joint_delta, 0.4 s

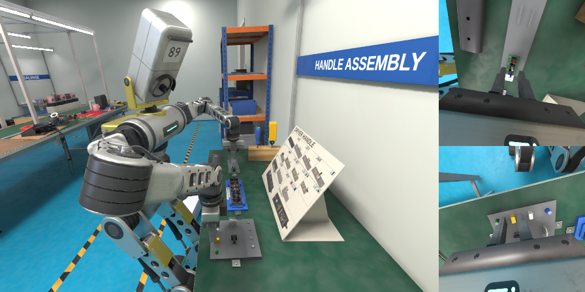R joints 106 49 -126 134 -99 66 -112, 305 -180 47, 0 0 -100, -25 97 0, 23. L joints 108 91 -123 137 79 -80 -28, 274 326 60, 0 -1 -100, 97 26 0, 25. Torso joints 336. Base. Camera 466 -655 524, -25 90 -35, 97 25 -4

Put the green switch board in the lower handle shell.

L493495496497491509503500 B500500500
